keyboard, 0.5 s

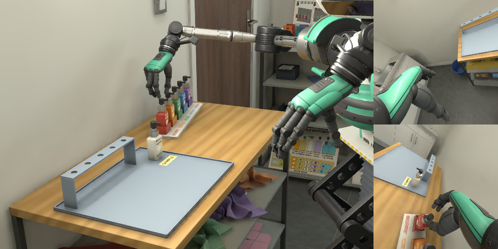R -101 480 1636, 2 100 -7, -64 -4 -77, 32, tips 15 23 124, 24 70 125, 6 71 125, -10 41 61, -22 39 55. L 213 362 856, 0 100 0, 99 0 16, 96, tips 15 12 123, 21 -106 124, 4 -106 125, -13 -107 122, -28 -104 102. Base. Camera 636, -1 34 94, 100 3 0

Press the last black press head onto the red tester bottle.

R> d7 r12 s4 e2 z17 thumb 0 -11 0 index 0 11 0 middle 0 10 0 ring 0 -1 3 little 0 0 3
